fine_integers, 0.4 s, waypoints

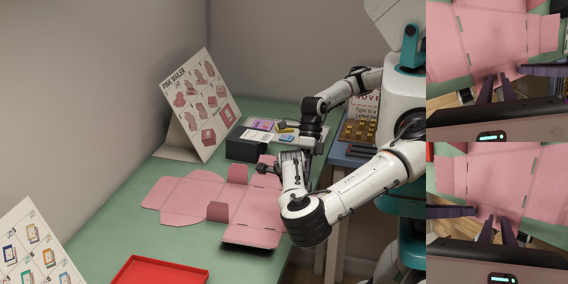R 332 -74 30, 0 49 -87, -1 -87 -49, 22. L 333 31 30, -1 -49 -87, -2 -87 49, 22. Base. Camera 155 1489 969, 25 -86 -44, -96 -27 -1
33179,-7400,3037,-26265,106,-41,2198,33349,3119,3045,26268,-252,-73,2205,0,0,0

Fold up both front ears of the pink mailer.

33159,-7738,3846,-26419,114,-55,2196,33323,3445,3917,26397,-253,-44,2203,18,-15,-3
